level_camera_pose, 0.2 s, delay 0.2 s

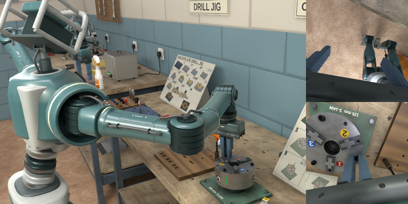R 210 520 998, 2 100 1, -77 1 64, 9. L -333 316 1448, 0 100 0, 54 0 -84, 110. Base. Camera 628, -2 31 95, 100 7 0
R553630500502600501423501564009 L417579612500600500554500416110 B500500500

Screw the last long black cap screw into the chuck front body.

R552630500500600501512499599000
